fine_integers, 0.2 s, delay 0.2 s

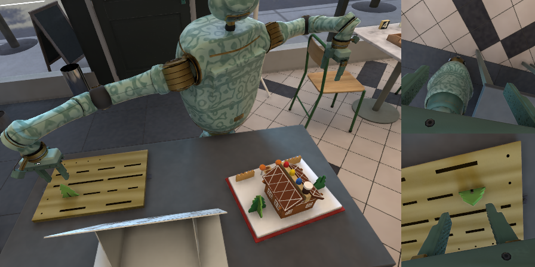R 14 -756 125, 1 1 -100, -49 -87 -1, 52. L 297 433 200, 0 0 -100, 88 -48 0, 110. Base. Camera 736 -600 763, -61 40 -69, 60 80 -7
1407,-75578,12480,-30265,7955,-81,5172,29739,43279,20007,-27024,-16005,69,11000,0,0,0

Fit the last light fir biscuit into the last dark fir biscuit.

976,-76198,10983,-30299,8247,22,5232,29784,43297,19988,-27019,-16001,68,11000,7,-8,5
